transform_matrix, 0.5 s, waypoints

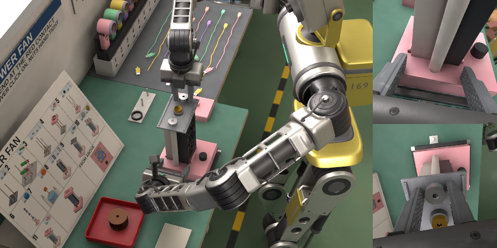R 385 -37 244, 0 0 -100, -96 28 0, 32. L 426 63 60, -35 -85 -41, -92 38 0, 73. Base. Camera 413 1163 1459, -2 -67 -74, -100 7 -4
right matrix: -0.276 -0.961 0.001 0.385 -0.961 0.276 -0.004 -0.037 0.004 -0.002 -1.000 0.244; gripper: 0.032
left matrix: -0.156 -0.925 -0.347 0.426 -0.376 0.380 -0.845 0.063 0.913 -0.002 -0.407 0.060; gripper: 0.073
base: 0.000 0.000 0.000

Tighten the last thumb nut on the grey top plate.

right matrix: -0.673 -0.739 0.001 0.385 -0.739 0.673 0.000 -0.037 -0.001 -0.001 -1.000 0.243; gripper: 0.000
left matrix: -0.163 -0.926 -0.341 0.425 -0.392 0.378 -0.839 0.065 0.905 -0.003 -0.425 0.054
